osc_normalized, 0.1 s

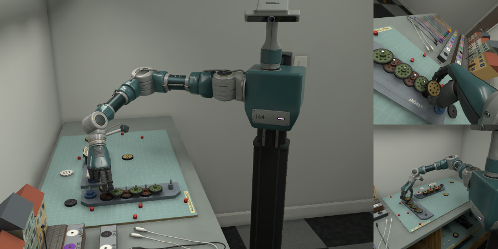R 446 -481 71, -1 2 -100, 81 58 0, 44, tips 14 17 125, 24 74 126, 6 77 125, -10 42 59, -22 41 54. Base. Camera 1489 213 702, -89 -34 -32, -35 94 -1

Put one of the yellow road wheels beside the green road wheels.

[0.001, 0.000, -0.019, 0.000, 0.000, 0.000, 0.40, 0.000, 0.000, 0.000, 0.000, 0.000, 0.000, 0.000, 0.000, 0.000, 0.000, 0.000, 0.000, 0.000, 0.000, 0.000, 0.000, 0.000, 0.000]
